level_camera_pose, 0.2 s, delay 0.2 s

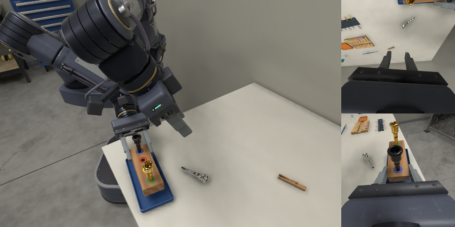R -116 480 422, 34 47 -82, -92 0 -38, 56. L 8 274 318, 48 86 14, -25 -2 97, 38. Camera 544, -3 62 79, 100 5 0
R471620356534547418408500462056 L502568329548586514475498597038

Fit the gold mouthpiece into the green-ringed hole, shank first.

R471625355534546418408500462045
